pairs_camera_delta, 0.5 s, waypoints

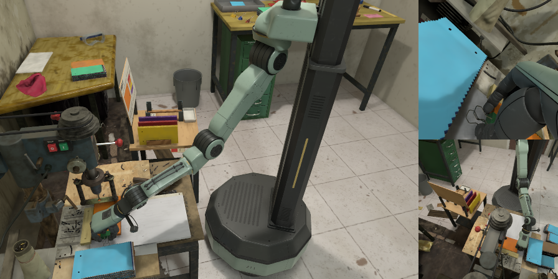R -417 395 1235, -16 73 67, -97 3 -26, 10, tips 20 36 149, 21 78 151, 8 53 89, -13 48 80. Base. Camera 1561, 3 -79 -62

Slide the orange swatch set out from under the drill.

position x=+0 y=+0 z=+0 grip=-10 thumb thumb_x=+0 thumb_y=+7 thumb_z=+0 index index_x=+1 index_y=-11 index_z=-1 middle middle_x=+0 middle_y=+0 middle_z=+0 ring ring_x=+0 ring_y=+0 ring_z=-1
